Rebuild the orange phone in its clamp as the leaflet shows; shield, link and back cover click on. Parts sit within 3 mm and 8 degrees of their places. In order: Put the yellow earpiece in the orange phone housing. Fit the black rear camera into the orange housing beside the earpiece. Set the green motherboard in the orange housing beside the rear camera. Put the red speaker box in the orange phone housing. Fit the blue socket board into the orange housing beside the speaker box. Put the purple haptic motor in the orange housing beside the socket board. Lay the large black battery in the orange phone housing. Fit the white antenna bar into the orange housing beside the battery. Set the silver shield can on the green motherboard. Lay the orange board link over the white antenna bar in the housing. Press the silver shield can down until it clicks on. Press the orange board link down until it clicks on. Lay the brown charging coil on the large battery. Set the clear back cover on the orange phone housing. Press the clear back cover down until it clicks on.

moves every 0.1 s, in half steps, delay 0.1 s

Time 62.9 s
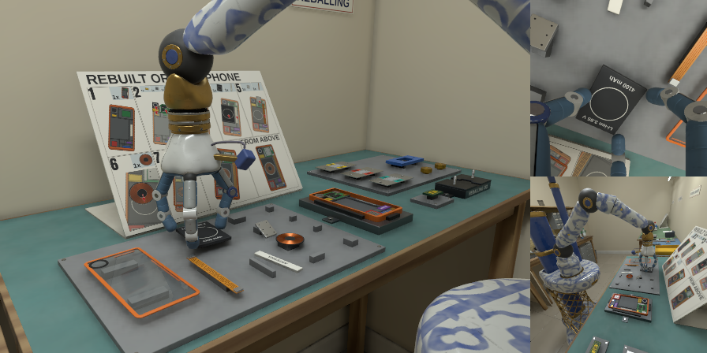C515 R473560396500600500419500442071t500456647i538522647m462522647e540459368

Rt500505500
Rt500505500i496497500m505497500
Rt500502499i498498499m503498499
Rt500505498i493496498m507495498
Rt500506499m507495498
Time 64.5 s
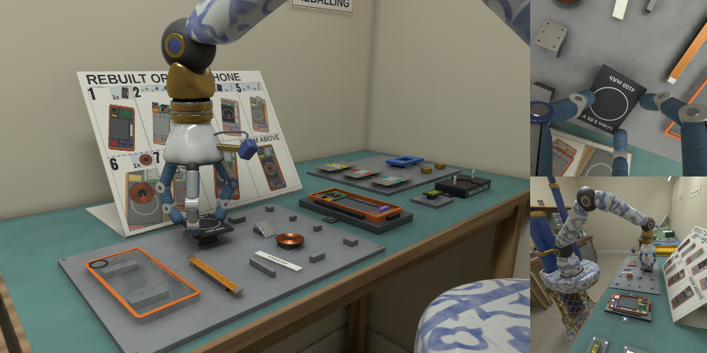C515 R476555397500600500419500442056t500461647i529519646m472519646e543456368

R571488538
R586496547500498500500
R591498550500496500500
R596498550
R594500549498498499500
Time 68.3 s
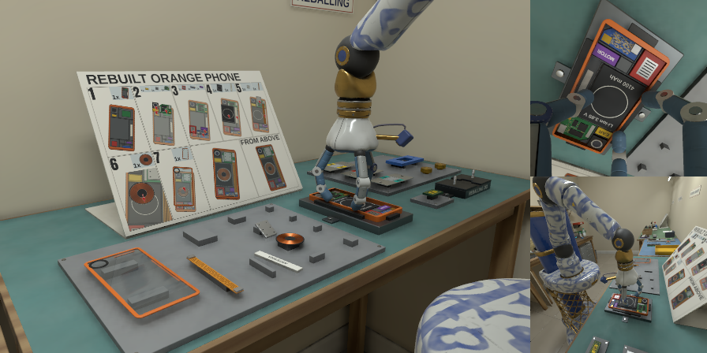C515 R539558432500600500423500436064t500459647i533520646m466520646e576449376

R500502500m495502500
Rm498501500
Rm501500500
Rm502499500
hold
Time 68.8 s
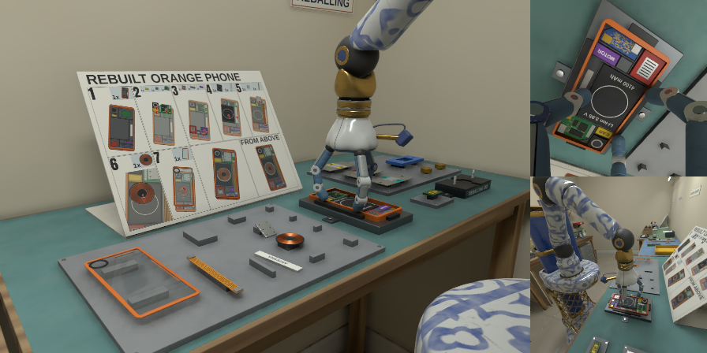C515 R539558432500600500423500436072t500457646i537521646m461523647e576449376

hold
hold
Rm501499500
hold
hold
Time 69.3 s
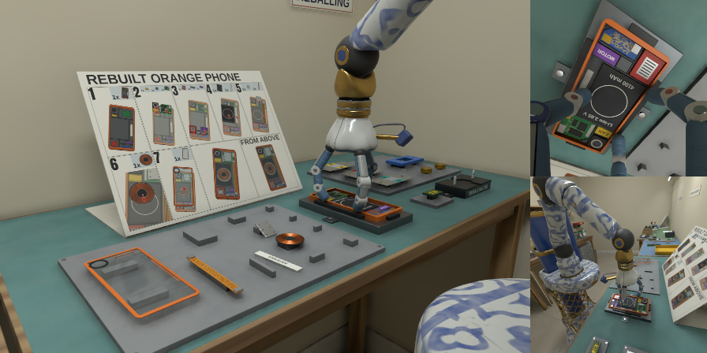C515 R539558432500600500423500436072t500457646i538522647m462522647e576449376

Rm502499500
hold
hold
hold
R501496498
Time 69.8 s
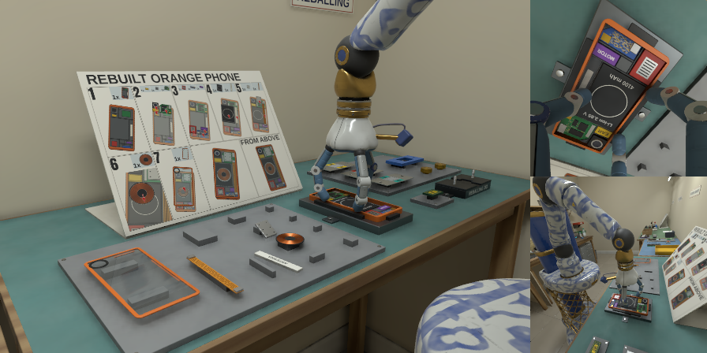C515 R539558432500600500424500436071t500457646i538522647m463522647e576449376

R499488497t500503500i499500500m503498500
R493478489t500508500i492496500m507495500
R484474476500498500500t500512500i489494500m510494500
R468482453500496500500t500512500i489494500m510494500
R453492430500494500500t500512500i489494500m511494500
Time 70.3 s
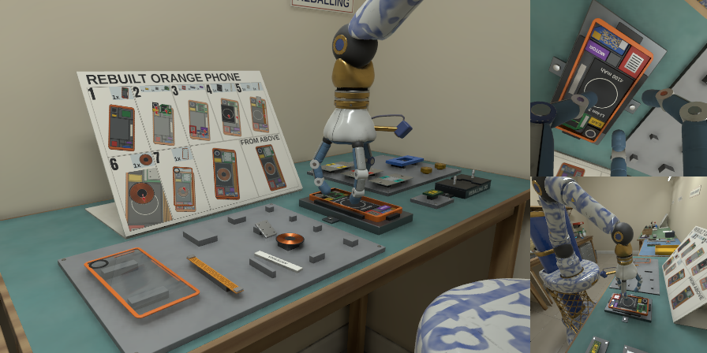C515 R536554427500600500424500435054t500466647i532518647m470517647e576447372

R444496418500494500500t500512500i489494500m511494500
R439498410498494499500t500512500i489494500m511494500
R438500409498494499500t500505500i490494500m505497500
R438500409499494502500t500505500i495497500m505497500
R438500409499492502500t500503499i495497498m505497498
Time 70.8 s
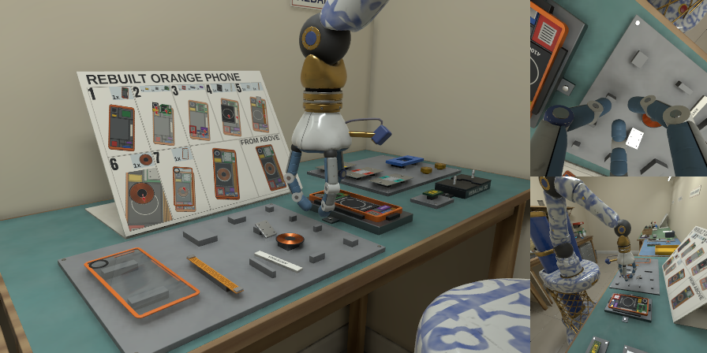C515 R520553403500600501428501430022t500481647i517510647m483510647e570442362

R439500410497492501500t500513494i485491491m517490491
R444502418497494501500t500503499i495497498m504497498
R451508429500494500500t500507497i489494495m510494495
R466516452t500494503i506504504m492505504
R481522473497498501500
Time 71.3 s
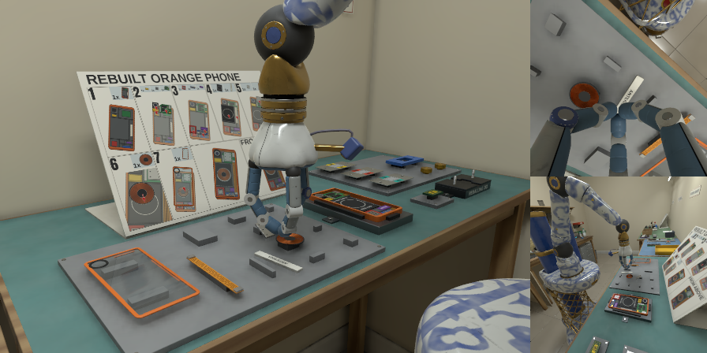C515 R506555381500600501433501426001t500490644i507504643m494503643e563440355

R493520489
R499514497
hold
hold
hold
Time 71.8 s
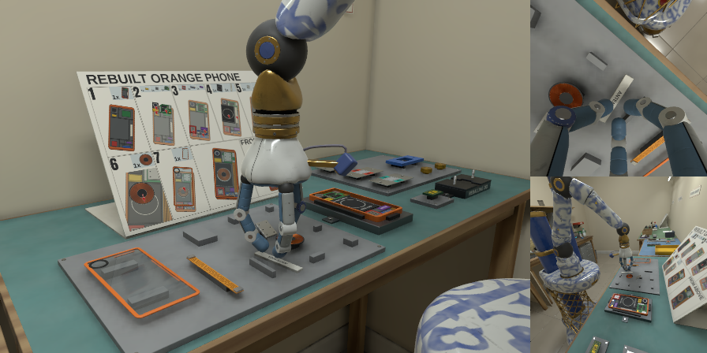C515 R504559379500600499433500426016t500484646i513508646m486508646e560442357

R500504500
R500510500
R500512500502500501500
R502512501
R502510501
R499510502
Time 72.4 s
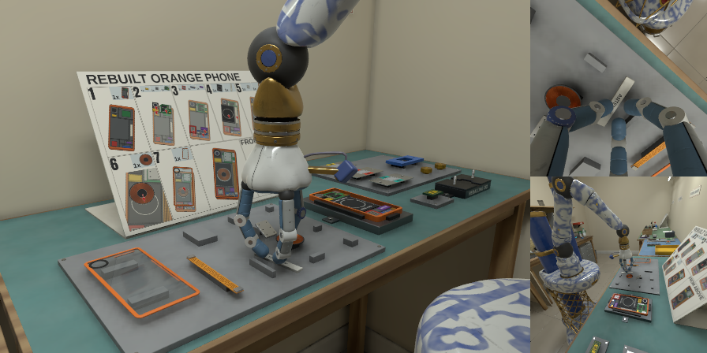C515 R504561379500600500433500426016t500484646i513508646m486508646e559442358

hold
R500504500
Rt500502500i498499500m502499500
Rt500504500i496498500m504498500
Rt500504500
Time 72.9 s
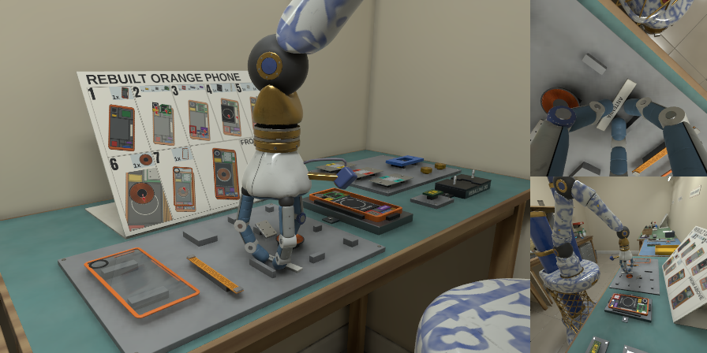C515 R504563379500600500433500426015t500484646i513508646m486508646e559443358

Rt500504500i496497500m504498500
Rt500505500i496497500m504497500
Rt500505500i500499500m504497500
R500500500t500505500m505496500
Rt500500499m505496499
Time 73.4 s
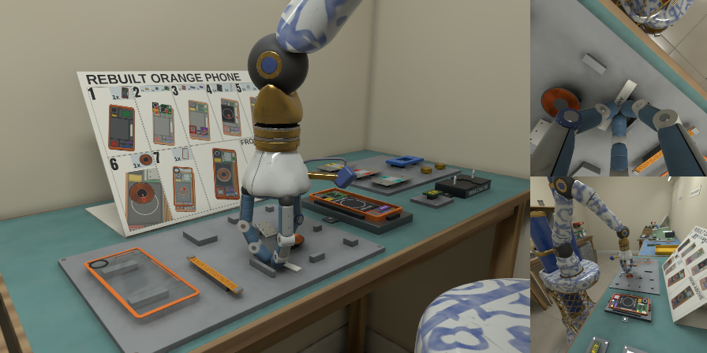C515 R504563379500600500433500426005t500491647i509506647m491506647e559443358

Rt500502499i497497499m503497498
Rt500506497i492495496m506495495
Rt500507497i491495496m507494495
hold
hold
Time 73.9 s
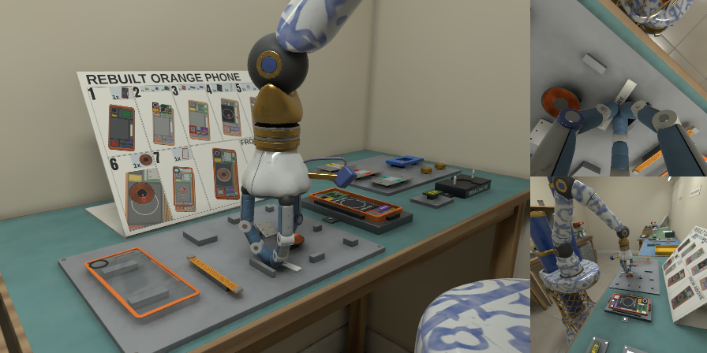C515 R504562379500600500433500426002t500490647i507506647m494506647e559443358

R500500500
R500496500
R500490500
R502482501
R506470506
R513462517500502500500
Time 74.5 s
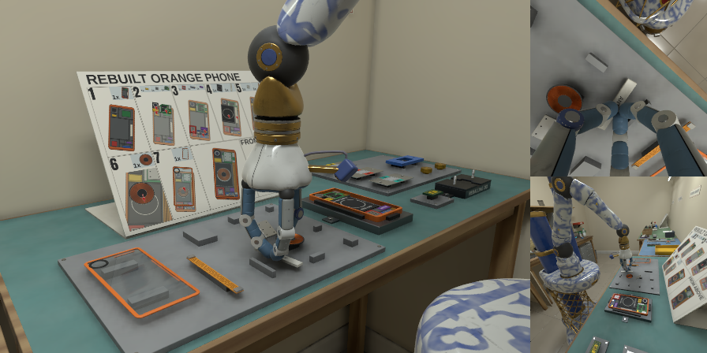C515 R504559379500600500433500426002t500490647i507506646m494506647e560442357

R529468538
R544478559500504500500
R557490576498506499500
R563496586501506498500
R564500587501506498500
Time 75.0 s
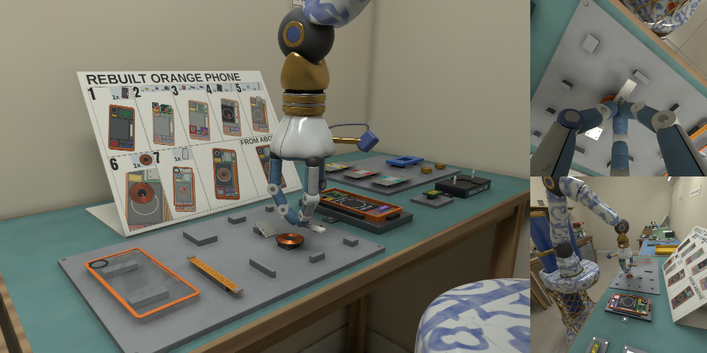C515 R515553394499600500430499428002t500490647i507506646m494506647e567440357

R567500587500506500500
R564500587500506500500
R566500588501506498500
R566500588503506499500
R564500587503506499500
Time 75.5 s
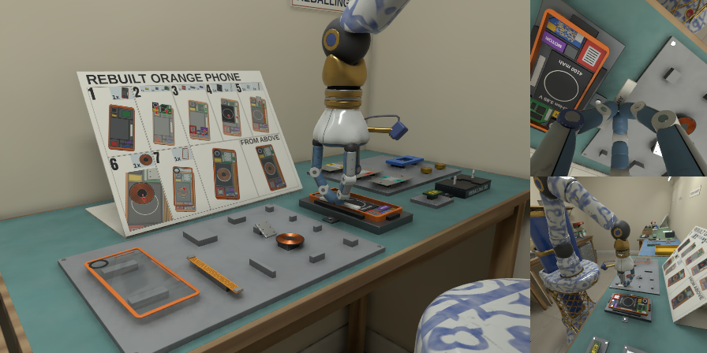C515 R533553419500600499426499432002t500490647i507506646m494506647e574443366

R561502581501506498500
R553504571500506500500
R536508552
R523512532
R511512513
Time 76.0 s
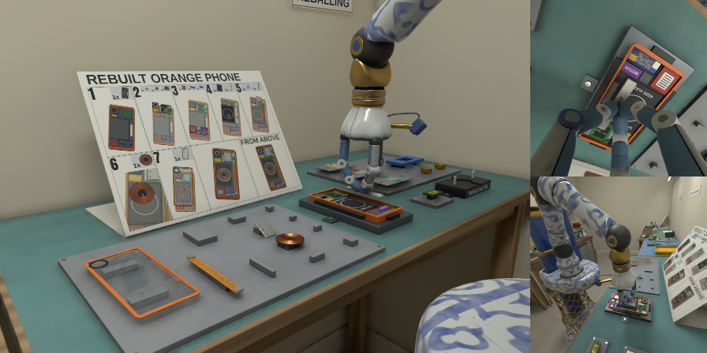C515 R547555438499600499424499436002t500490647i507506646m494506647e579449376

R505510503
R500506500501502498500
hold
hold
hold
